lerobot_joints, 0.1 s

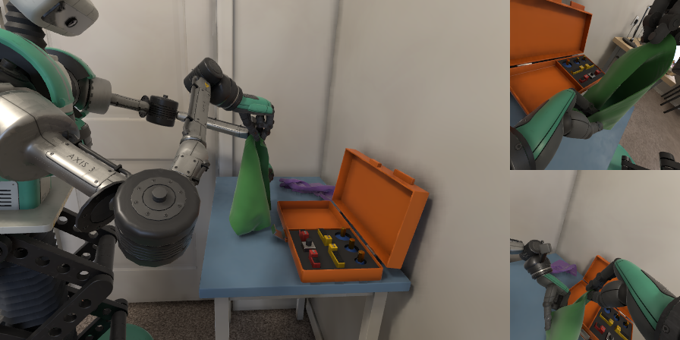R joints 60 40 -44 126 31 -81 61, 533 -62 1035, 32 27 -91, 94 4 35, 0, tips 15 38 126, 25 50 126, 7 51 127, -10 43 56, -22 41 51. L joints 82 21 -87 51 139 -72 -14, 522 -12 871, -75 -40 -53, -57 80 21, 0, tips 15 -38 126, 25 -49 125, 6 -52 127, -10 -40 61, -21 -39 55. Torso joints 222. Base. Camera 242 -723 1175, 37 87 -31, 92 -38 3
{"right_j1.pos": 60.5, "right_j2.pos": 39.5, "right_j3.pos": -43.8, "right_j4.pos": 126.3, "right_j5.pos": 30.7, "right_j6.pos": -81.2, "right_j7.pos": 61.2, "right_grip.pos": 0, "right_thumb_x.pos": 14.5, "right_thumb_y.pos": 38.3, "right_thumb_z.pos": 125.8, "right_index_x.pos": 24.9, "right_index_y.pos": 49.5, "right_index_z.pos": 125.5, "right_middle_x.pos": 7.4, "right_middle_y.pos": 51.5, "right_middle_z.pos": 126.9, "right_ring_x.pos": -10.0, "right_ring_y.pos": 42.9, "right_ring_z.pos": 55.8, "right_little_x.pos": -21.8, "right_little_y.pos": 41.5, "right_little_z.pos": 51.2, "left_j1.pos": 82.0, "left_j2.pos": 20.6, "left_j3.pos": -87.5, "left_j4.pos": 51.0, "left_j5.pos": 138.8, "left_j6.pos": -72.1, "left_j7.pos": -13.9, "left_grip.pos": 0, "left_thumb_x.pos": 14.9, "left_thumb_y.pos": -37.6, "left_thumb_z.pos": 125.6, "left_index_x.pos": 25.5, "left_index_y.pos": -49.2, "left_index_z.pos": 125.4, "left_middle_x.pos": 6.0, "left_middle_y.pos": -51.8, "left_middle_z.pos": 126.8, "left_ring_x.pos": -9.9, "left_ring_y.pos": -40.4, "left_ring_z.pos": 60.7, "left_little_x.pos": -20.9, "left_little_y.pos": -39.5, "left_little_z.pos": 55.2, "t1.pos": 222.2, "forward.pos": 0.0, "left.pos": 0.0, "turn_left.pos": 0.0}

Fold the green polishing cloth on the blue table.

{"right_j1.pos": 60.5, "right_j2.pos": 39.5, "right_j3.pos": -43.8, "right_j4.pos": 126.3, "right_j5.pos": 30.7, "right_j6.pos": -81.2, "right_j7.pos": 61.2, "right_grip.pos": 0, "right_thumb_x.pos": 15.9, "right_thumb_y.pos": 53.7, "right_thumb_z.pos": 121.0, "right_index_x.pos": 22.1, "right_index_y.pos": 42.8, "right_index_z.pos": 122.8, "right_middle_x.pos": 6.1, "right_middle_y.pos": 43.7, "right_middle_z.pos": 123.0, "right_ring_x.pos": -9.9, "right_ring_y.pos": 42.5, "right_ring_z.pos": 55.9, "right_little_x.pos": -21.4, "right_little_y.pos": 41.5, "right_little_z.pos": 51.2, "left_j1.pos": 81.9, "left_j2.pos": 20.3, "left_j3.pos": -87.4, "left_j4.pos": 50.3, "left_j5.pos": 138.8, "left_j6.pos": -72.5, "left_j7.pos": -14.1, "left_grip.pos": 0, "left_thumb_x.pos": 15.7, "left_thumb_y.pos": -52.7, "left_thumb_z.pos": 120.9, "left_index_x.pos": 22.4, "left_index_y.pos": -42.1, "left_index_z.pos": 122.7, "left_middle_x.pos": 5.4, "left_middle_y.pos": -43.3, "left_middle_z.pos": 122.4, "left_ring_x.pos": -9.9, "left_ring_y.pos": -40.9, "left_ring_z.pos": 58.1, "left_little_x.pos": -20.8, "left_little_y.pos": -39.4, "left_little_z.pos": 53.9, "t1.pos": 222.2, "forward.pos": 0.0, "left.pos": 0.0, "turn_left.pos": 0.0}
